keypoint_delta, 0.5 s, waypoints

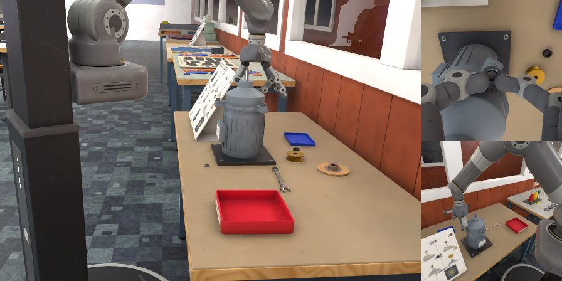R 164 279 1440, 0 100 0, 100 0 3, 6, tips 0 -15 158, 30 106 171, 0 14 160, -30 108 169. Base. Camera 488, 1 31 95, 100 -4 0

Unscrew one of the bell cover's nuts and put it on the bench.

R500500500508500515490500487t500502500i500517486m500497499r500515489 B500500500
